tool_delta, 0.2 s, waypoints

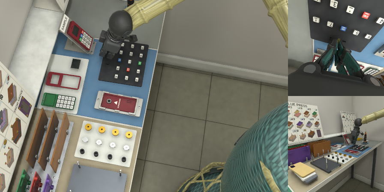R -70 1395 814, -24 97 7, -16 3 -99, 5. Base. Camera 2245, 5 91 41, 100 -5 0

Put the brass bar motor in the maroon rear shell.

R524547483505494501495 B500500500
